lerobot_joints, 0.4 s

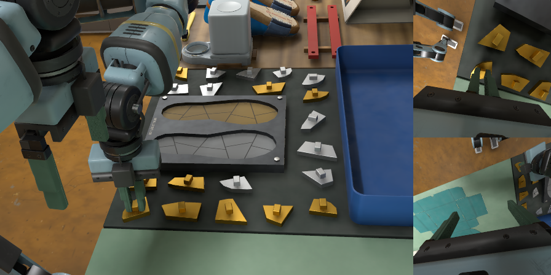R joints 145 36 -81 108 -63 105 -103, 424 -145 299, 0 0 -100, 0 100 0, 110. L joints 124 26 -105 124 85 -78 22, 369 73 22, 0 1 -100, 97 23 0, 11. Torso joints 359. Base. Camera 715 -590 695, -23 77 -60, 97 23 -9
{"right_j1.pos": 145.2, "right_j2.pos": 36.1, "right_j3.pos": -81.3, "right_j4.pos": 107.6, "right_j5.pos": -63.0, "right_j6.pos": 105.1, "right_j7.pos": -103.2, "right_grip.pos": 100, "left_j1.pos": 123.8, "left_j2.pos": 26.0, "left_j3.pos": -104.7, "left_j4.pos": 124.3, "left_j5.pos": 85.1, "left_j6.pos": -77.8, "left_j7.pos": 21.9, "left_grip.pos": 10, "t1.pos": 358.9, "forward.pos": 0.0, "left.pos": 0.0, "turn_left.pos": 0.0}

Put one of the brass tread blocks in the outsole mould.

{"right_j1.pos": 145.2, "right_j2.pos": 36.0, "right_j3.pos": -81.3, "right_j4.pos": 107.6, "right_j5.pos": -63.0, "right_j6.pos": 105.1, "right_j7.pos": -103.2, "right_grip.pos": 100, "left_j1.pos": 128.0, "left_j2.pos": 30.3, "left_j3.pos": -100.3, "left_j4.pos": 125.2, "left_j5.pos": 91.6, "left_j6.pos": -81.4, "left_j7.pos": 28.1, "left_grip.pos": 0, "t1.pos": 359.0, "forward.pos": 0.1, "left.pos": 0.3, "turn_left.pos": 0.0}
